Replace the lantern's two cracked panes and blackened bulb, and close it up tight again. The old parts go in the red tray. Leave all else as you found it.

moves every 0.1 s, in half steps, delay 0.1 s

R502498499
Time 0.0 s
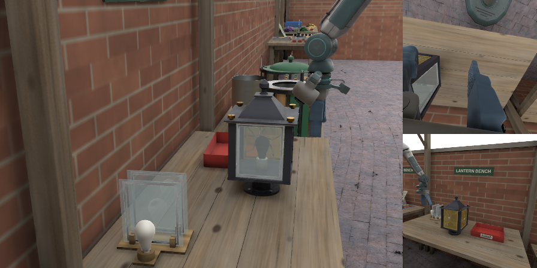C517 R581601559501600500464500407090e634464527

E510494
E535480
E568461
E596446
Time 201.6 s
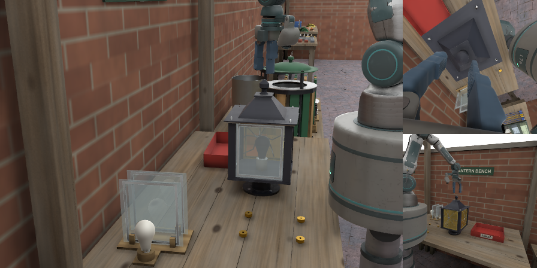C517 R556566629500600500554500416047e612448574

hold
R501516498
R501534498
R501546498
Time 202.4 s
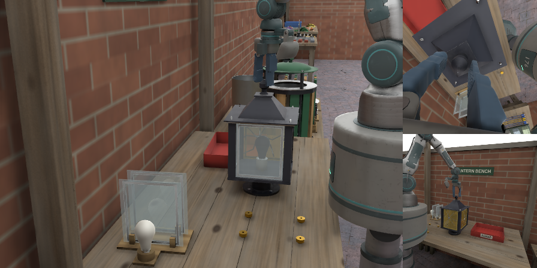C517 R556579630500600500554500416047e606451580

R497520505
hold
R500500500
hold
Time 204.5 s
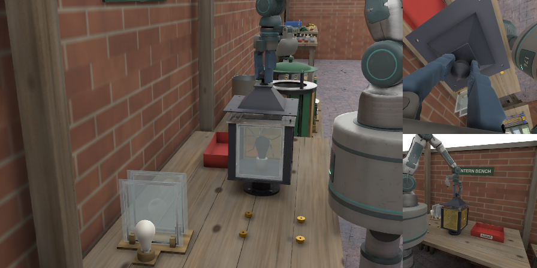C517 R555573631500600500554499416032e609449578

R530444564
R540464594
R549480614
R553490619
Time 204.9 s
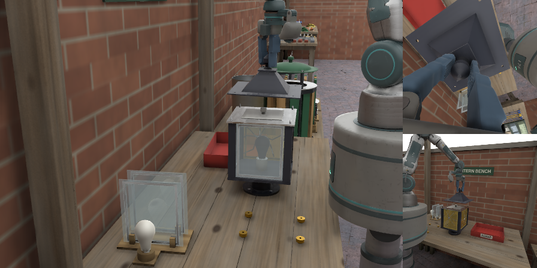C517 R561561645500600499554499416032e611450582

R558496617
R561502617
R566512613
R569522608
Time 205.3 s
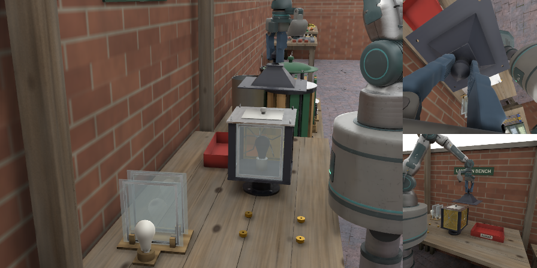C517 R573562670500600498554499416032e611455597

R571536602
R570548594
R571566583
R571578571
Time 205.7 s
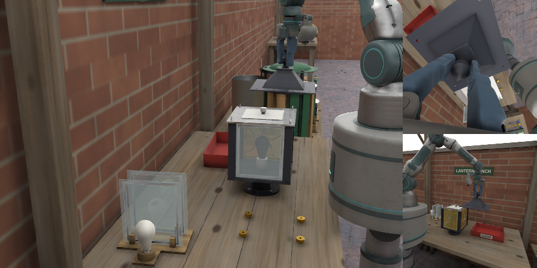C517 R585570688500600498554499416032e613461609

R565590558
R559600549
R550610536
R544616528
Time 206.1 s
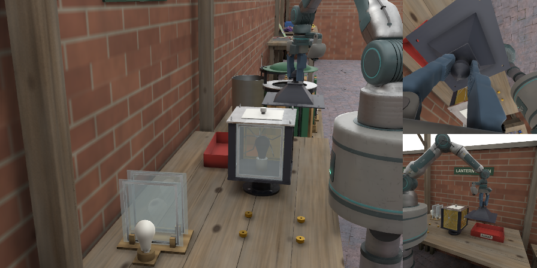C517 R598588702500600499554499416032e616472624

R536620518503500499500
R529622514
R522624509
R518624505
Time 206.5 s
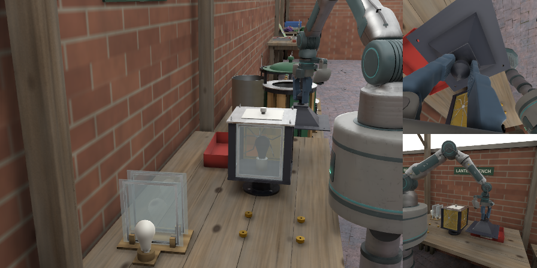C517 R606617707500600499554500416032e618489639

R512620500
R507612497
R501594498
R499574497
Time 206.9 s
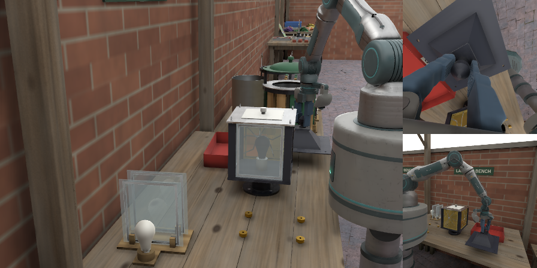C517 R608642708500600499554499416032e618505648

R498546496
R499526494
R500512496
R501510498
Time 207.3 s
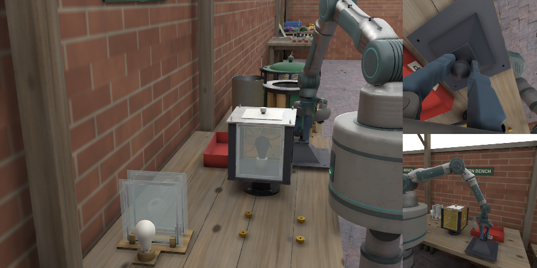C517 R608651708500600500554500416032e617511650

R501504498
hold
hold
hold
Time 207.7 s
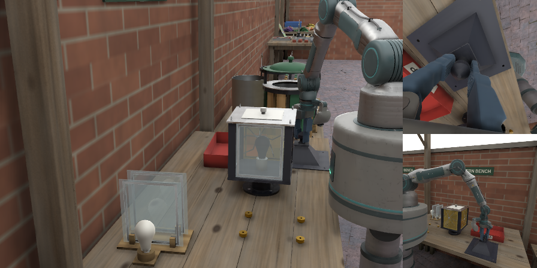C517 R608654708500600500554500416032e617513651

hold
hold
R498492499
hold
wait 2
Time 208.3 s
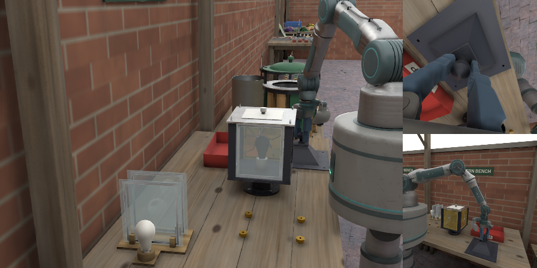C517 R608654708500600500554500416032e617513651

R502496497502500501515
hold
hold
R501492498
hold
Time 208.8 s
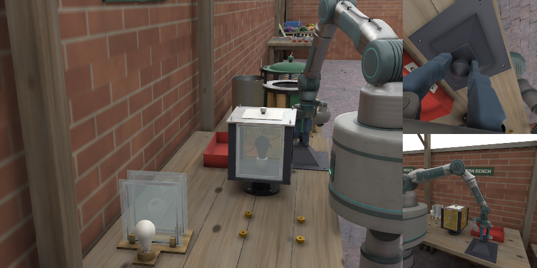C517 R608653708500600500554500416047e617512651

hold
hold
R503498495
R505496492
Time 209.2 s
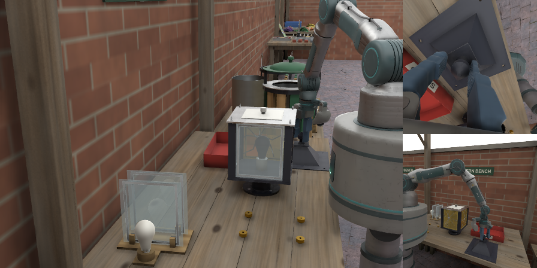C517 R608654708500600500554500416047e617513651

R505496492
hold
hold
hold
R500478496
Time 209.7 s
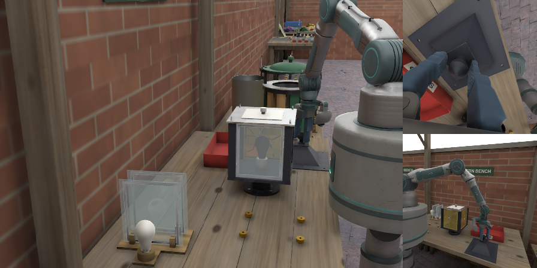C517 R609653707500600500554500416047e618512651

R500452496500500500487
R501420498
R499402497
R495384490
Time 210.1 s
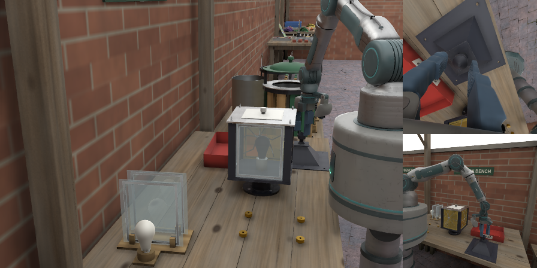C517 R609640707500600500554501416034e618502647

R485378479
R471382460
R456394442
R444406427
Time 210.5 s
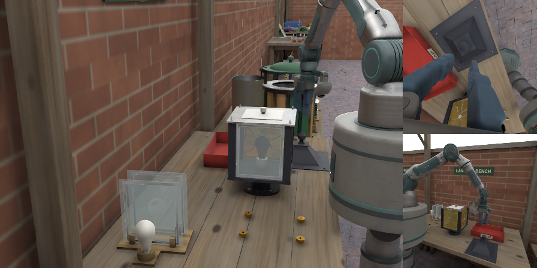C517 R603617700500600501554501416034e616484635

R438416418
R436422414
R435426412
R434430409
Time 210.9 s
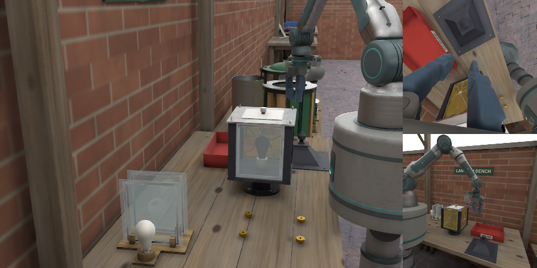C517 R592603686500600501554501416034e612472623

R431434407
R431436407
R430440404
R431444400
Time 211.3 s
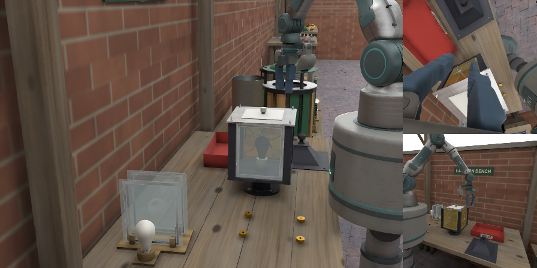C517 R577589666500600501554501416034e608459602

R429450399
R430458397
R431468395
R437488397
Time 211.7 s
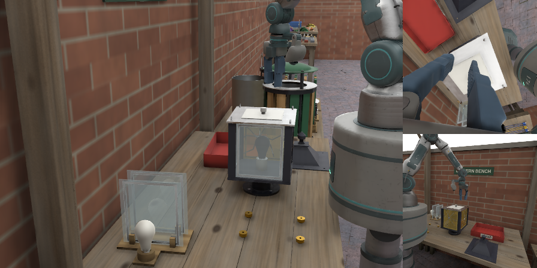C517 R563580645501600501554501416034e606453587

R445506407
R463522434
R480528464
R494522484
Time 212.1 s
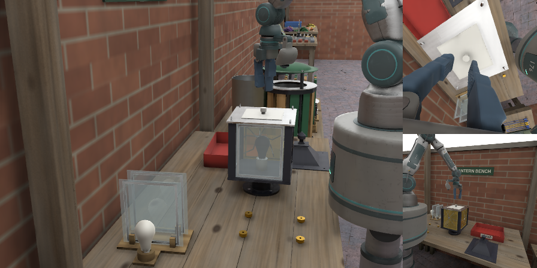C517 R555583632501600501554501416034e603452583

hold
hold
hold
hold
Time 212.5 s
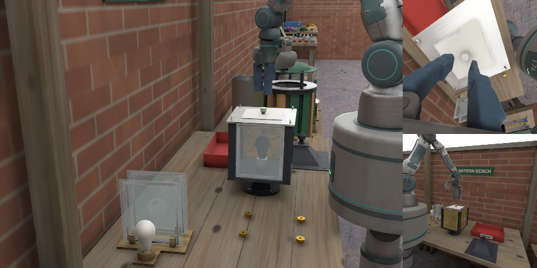C517 R555585631500600500554500416034e603452583

hold
hold
R501498498
R501500498
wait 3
R502514497
